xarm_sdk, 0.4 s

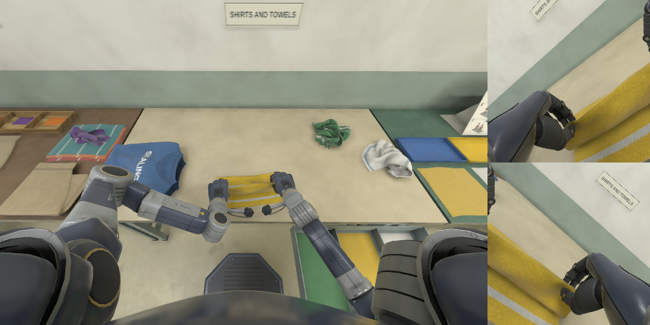R 442 -133 877, 38 6 -92, 91 17 39, 5, tips 17 41 122, 21 60 126, 3 61 126, -13 55 122, -28 57 109. L 414 80 875, 39 3 -92, -92 -8 -39, 0, tips 15 -44 122, 21 -59 125, 4 -59 125, -12 -54 122, -28 -56 110. Base. Head 0 54. Camera 105 -1 1513, 58 0 -81, 0 -100 0
right.set_servo_cartesian([441.5, -133.1, 876.9, 157.1, 0.5, 100.4])
right.set_gripper_position(42)
right.move_thumb(16.9, 40.9, 121.9)
right.move_index(21.1, 60.3, 125.7)
right.move_middle(3.4, 61.0, 125.5)
right.move_ring(-12.7, 54.8, 121.9)
right.move_little(-27.9, 56.8, 109.1)
left.set_servo_cartesian([413.9, 80.3, 875.2, -157.1, -0.3, -85.1])
left.set_gripper_position(2)
left.move_thumb(14.9, -43.8, 121.6)
left.move_index(21.4, -59.4, 125.5)
left.move_middle(4.4, -58.6, 125.1)
left.move_ring(-12.4, -53.7, 121.8)
left.move_little(-27.9, -56.0, 109.5)
base.move(0.0, 0.0, 0.0)
head.move(0.0, 54.4)

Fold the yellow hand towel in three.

right.set_servo_cartesian([413.6, -137.1, 847.8, 148.6, 0.2, 100.2])
right.set_gripper_position(0)
right.move_thumb(16.7, 50.4, 118.3)
right.move_index(20.3, 51.4, 122.6)
right.move_middle(4.0, 56.1, 123.2)
right.move_ring(-12.6, 54.7, 121.7)
right.move_little(-27.9, 56.7, 109.1)
left.set_servo_cartesian([386.1, 76.3, 845.5, -149.0, -0.1, -85.2])
left.set_gripper_position(0)
left.move_thumb(17.0, -52.6, 118.1)
left.move_index(20.4, -50.5, 122.2)
left.move_middle(4.3, -54.9, 123.5)
left.move_ring(-12.4, -54.5, 121.6)
left.move_little(-27.0, -56.3, 109.5)
base.move(-0.1, 0.0, 0.0)
head.move(0.1, 54.4)
